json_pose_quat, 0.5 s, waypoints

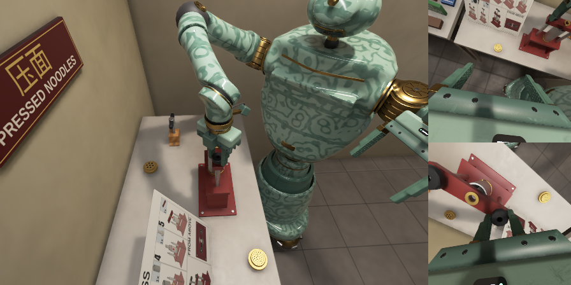R 498 -83 261, 0 0 -100, -4 100 0, 35. L 388 248 378, 44 -30 -85, -62 -78 -5, 110. Base. Camera 806 177 734, -52 -47 -71, -67 74 0
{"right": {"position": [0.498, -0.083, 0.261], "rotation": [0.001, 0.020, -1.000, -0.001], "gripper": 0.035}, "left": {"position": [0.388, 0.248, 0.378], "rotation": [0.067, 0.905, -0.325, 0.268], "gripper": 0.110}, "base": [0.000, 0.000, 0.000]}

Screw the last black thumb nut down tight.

{"right": {"rotation": [0.000, -0.366, -0.931, -0.001], "gripper": 0.028}}
